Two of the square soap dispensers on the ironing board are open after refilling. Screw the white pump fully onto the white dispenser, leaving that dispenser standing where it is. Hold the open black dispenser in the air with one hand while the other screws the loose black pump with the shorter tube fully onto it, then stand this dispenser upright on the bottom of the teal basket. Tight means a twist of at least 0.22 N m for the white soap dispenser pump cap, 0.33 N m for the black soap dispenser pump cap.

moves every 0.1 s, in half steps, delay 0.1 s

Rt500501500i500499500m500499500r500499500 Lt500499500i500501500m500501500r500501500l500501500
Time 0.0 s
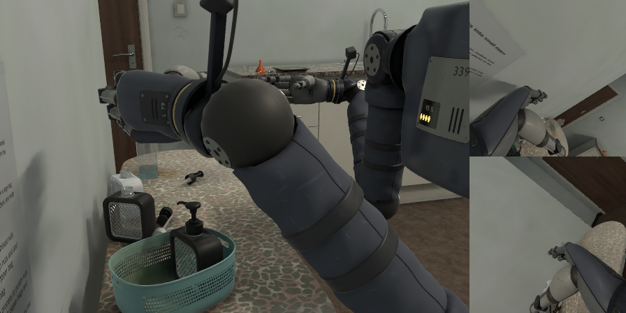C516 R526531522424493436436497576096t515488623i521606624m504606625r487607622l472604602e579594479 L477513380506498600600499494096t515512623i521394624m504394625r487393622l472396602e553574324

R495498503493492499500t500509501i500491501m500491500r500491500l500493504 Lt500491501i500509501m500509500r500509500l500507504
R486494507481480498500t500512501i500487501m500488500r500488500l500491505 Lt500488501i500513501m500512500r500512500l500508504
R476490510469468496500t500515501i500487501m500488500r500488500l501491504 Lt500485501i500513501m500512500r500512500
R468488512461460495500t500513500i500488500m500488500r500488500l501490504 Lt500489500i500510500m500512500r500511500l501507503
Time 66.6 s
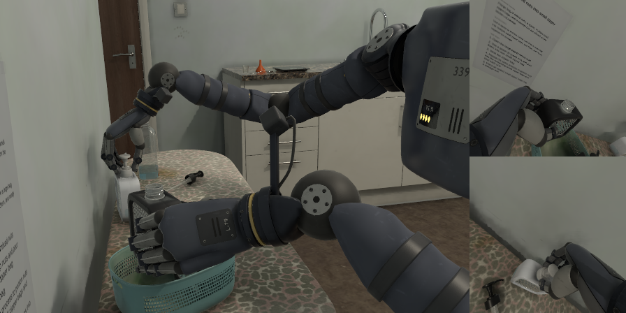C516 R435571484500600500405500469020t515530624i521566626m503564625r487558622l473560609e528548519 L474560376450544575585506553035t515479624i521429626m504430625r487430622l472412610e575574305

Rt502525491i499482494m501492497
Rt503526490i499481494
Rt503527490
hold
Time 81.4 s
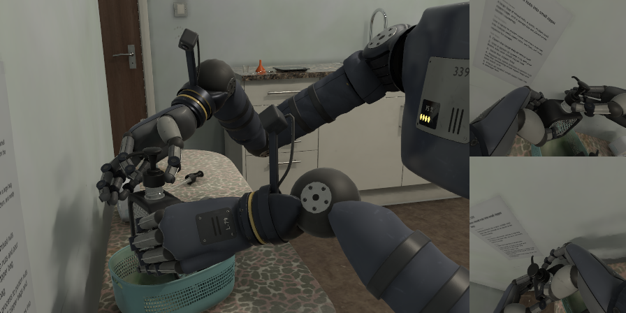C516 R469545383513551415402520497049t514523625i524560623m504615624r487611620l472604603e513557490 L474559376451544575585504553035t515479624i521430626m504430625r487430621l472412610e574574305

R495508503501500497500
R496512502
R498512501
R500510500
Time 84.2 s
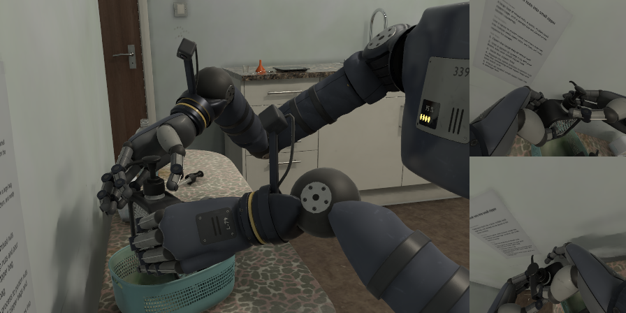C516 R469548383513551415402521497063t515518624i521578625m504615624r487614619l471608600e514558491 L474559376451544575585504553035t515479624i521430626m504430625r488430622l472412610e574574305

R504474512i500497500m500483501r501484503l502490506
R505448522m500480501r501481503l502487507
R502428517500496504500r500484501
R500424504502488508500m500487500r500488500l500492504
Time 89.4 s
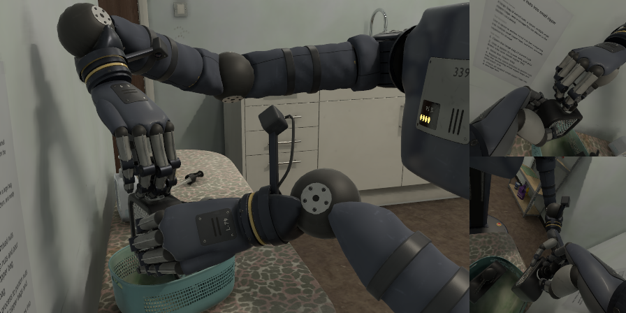C516 R470546382499600500567500426021t515531624i521568626m504565625r488562622l472563609e496520457 L474560376450544575584504554035t515479624i521430626m504430625r488430622l472412610e574575305

R501500502499556498500t503524491i499483495m501492497r500498500l500499500 L502498504500492500500
R501500502500570500500t503525490i499481494m501491497 L504498503500488500500
R501500502500576500500t504528488i499479493 L505500504500486500500
R503500501500576500500t505531486i499478492m500489496e506502560 L505500504500488500500
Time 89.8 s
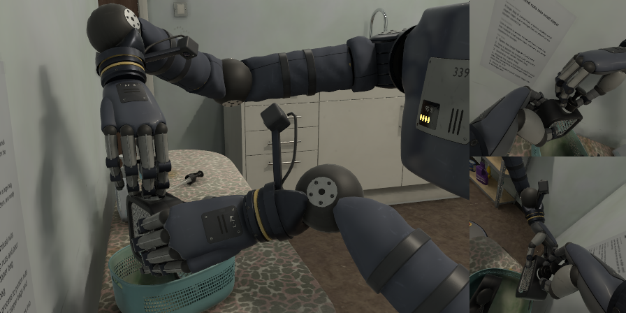C516 R470546382500600501525501403020t514531624i522568626m504565625r488560622l472562609e496523469 L475560376444544571580504560035t515479624i521430626m504430625r488430622l472412610e574578310

R503502501500576500500t505531487 L505500504500488500500
R502500499498576501500 L505498504500488500500
R502500499498578501500m501490496 L505500504500488500500
R502500499500578500500 L504498503500488500500
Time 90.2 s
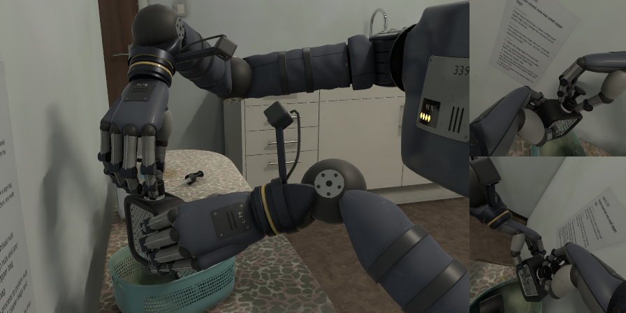C516 R470546382499600500468500405019t514531624i523567625m504564625r488560622l472562609e497522478 L475560376438544565574504567035t515479624i521429626m504430625r488430622l472412610e575581315

R502500499499576498500 L505498504500488500500
R502500499499576498500e495478487 L505498504500488500500
R502500499500578500500 L505500504500488500500
R502500499500578500500 L505500504499488503500
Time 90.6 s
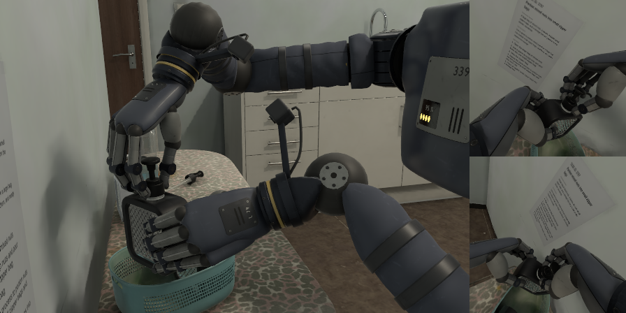C516 R471546382500600500422500438019t514531624i523567625m504564625r488560622l472562609e496518476 L476560377433544559567503574035t515479624i521429626m504430625r488430622l472412610e574584321

R501500497500578500500t506532486 L505498504499486503500
R499500498502578499500 L503498505500488500500e496506522
R499500498502578499500 L503500505500488500500
R501502497502578499500e500462435 L504500503500488500500e500506513
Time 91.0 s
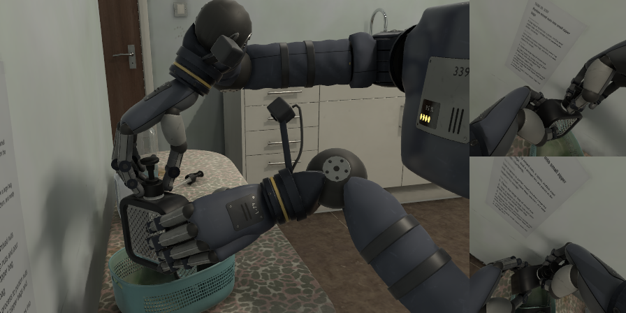C516 R471546382500600499400500491019t514531624i523567625m504564625r488560622l472562609e495516464 L476559377427544552560504580035t516479624i521429626m504430625r488431622l472412610e574586326

R502502499502576499500e504430437 L505500504500488500500
R500498500503576501500e510418436 L503498505500488500500
R500500500502578499500e517424433 L503498505500488500500
R500500500502576499500t507532486i497478492e521432433 L505498504500488500500
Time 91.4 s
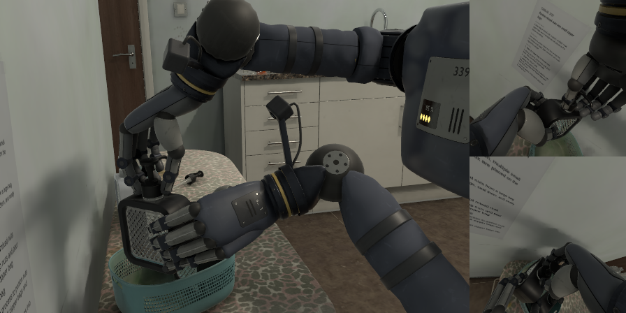C516 R471547382500600500411500546019t514531624i523567625m504564625r488560622l472562609e497500451 L476560378423544545552503585035t515479624i521429626m504430625r488431622l472412610e572587331

R500498500502562499500e521452444 L504498503500490500500
R500498500502544499500e516470460 L504498503501494502500e492498502
R501500502500526500500e510480477 Le493496495
R498500501500514500500m501492497 L500500500498498501500
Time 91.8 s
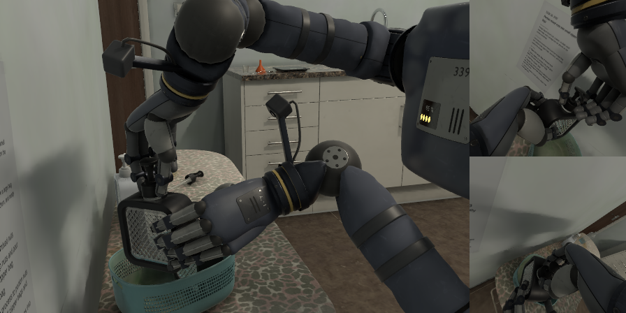C516 R471547382500600500432500573020t517531624i520568625m504563625r488560622l472562609e501493442 L477560378420544541547503588035t516479624i521429626m504430625r488431622l472412610e571588333

hold
hold
R501498502
hold
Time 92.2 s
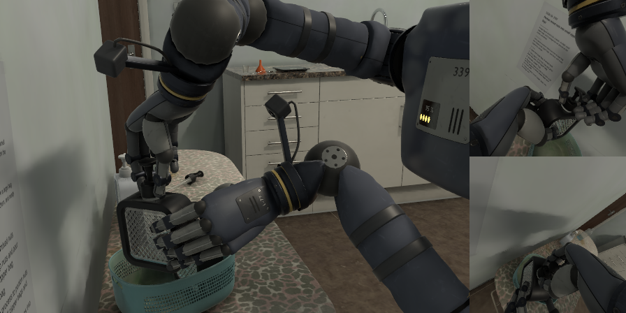C516 R471547382500600500434500575020t517531624i520568625m504563625r488560622l472562609e501493441 L476560378420544541547504588035t516479624i521429626m504430625r488431622l472412610e571587333

Rt502525491i500483495m500494498 Lt500466488m501510496r500504499
Rt501509498i500494499m500498500
Rt500499500i500501500m500501500r500501500l500501500
Rt500498500i499502500m500502500r500503500l500503500
